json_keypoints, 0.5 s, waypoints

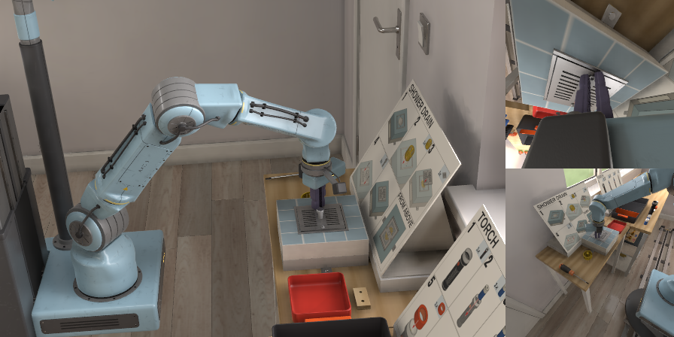R 572 -9 88, 0 0 -100, 77 64 0, 7. Base. Camera 403 -1583 1078, 1 87 -49, 100 -5 -5
{"arm": {"points": [572.0, -9.2, 208.1, 561.8, -17.6, 88.1, 582.8, -0.2, 88.2]}, "base": [0.0, 0.0, 0.000]}

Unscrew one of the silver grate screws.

{"arm": {"points": [574.1, -12.8, 208.2, 573.2, -22.7, 88.2, 575.6, -2.9, 88.2]}, "base": [0.0, -0.3, 0.000]}
